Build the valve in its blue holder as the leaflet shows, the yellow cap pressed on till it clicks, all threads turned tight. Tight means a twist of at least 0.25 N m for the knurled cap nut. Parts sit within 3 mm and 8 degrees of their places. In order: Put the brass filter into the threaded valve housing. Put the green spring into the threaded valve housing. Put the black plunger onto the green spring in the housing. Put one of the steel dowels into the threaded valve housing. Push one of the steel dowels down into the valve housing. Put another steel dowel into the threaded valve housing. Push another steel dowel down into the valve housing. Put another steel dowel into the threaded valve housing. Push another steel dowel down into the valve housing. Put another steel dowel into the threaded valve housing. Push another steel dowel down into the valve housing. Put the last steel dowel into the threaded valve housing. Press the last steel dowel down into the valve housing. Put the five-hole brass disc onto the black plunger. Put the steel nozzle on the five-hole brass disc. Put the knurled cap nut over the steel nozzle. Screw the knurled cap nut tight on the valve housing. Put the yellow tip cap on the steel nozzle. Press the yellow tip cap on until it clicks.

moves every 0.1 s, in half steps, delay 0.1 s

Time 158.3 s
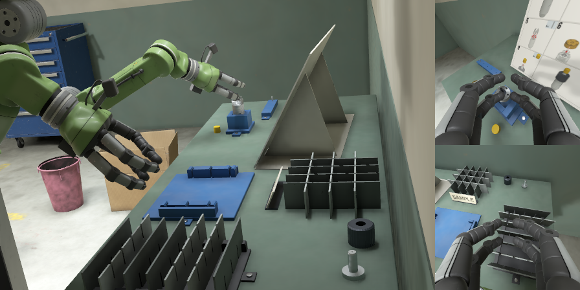C519 R463573452571571499498500400017t518484646i518517646m482517646r482483646e366568494 L503584622571551548546516413009t518513647i518488646m482488647r482512646e387578603

L501536508
L503538507
L503540507
L502538506
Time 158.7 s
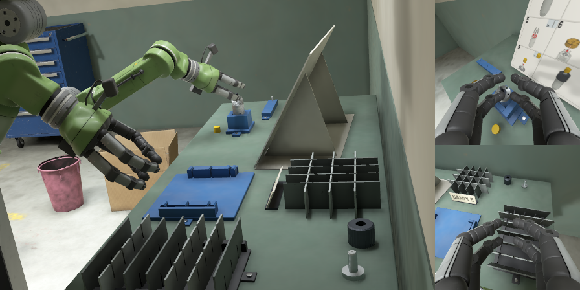C519 R463573452571571499498500400017t518484646i518517646m482517646r482483646e366568494 L503585622571551548546516413009t518513647i518488646m482488647r482512646e387578603

L502536506m500496502
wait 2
L500514506
L502492510m500496503
L513462527496502500500
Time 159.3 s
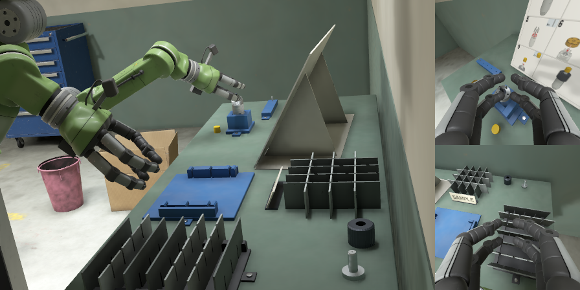C519 R463573452571571499498500400017t518484646i518517646m482517646r482483646e366568494 L503585622571552547546517413009t518513647i518488646m482487647r482512646e387578604

L522440547494504496500m500499500
L528454568494506496500m500502498
L536478587494506496500m500503498
L541498596495504498500
